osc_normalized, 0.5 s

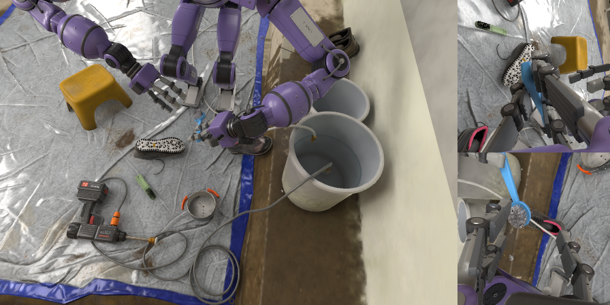R 430 -52 438, 22 75 -62, -1 -64 -77, 70. L 555 71 444, -13 -75 -64, -27 -60 76, 10. Camera 1067 237 1265, -49 -5 -87, -15 99 3

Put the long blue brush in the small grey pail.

[0.019, -0.344, -0.048, 0.024, -0.134, -0.254, -0.10, -0.258, 0.533, 0.127, -0.065, -0.122, 0.294, 0.91]
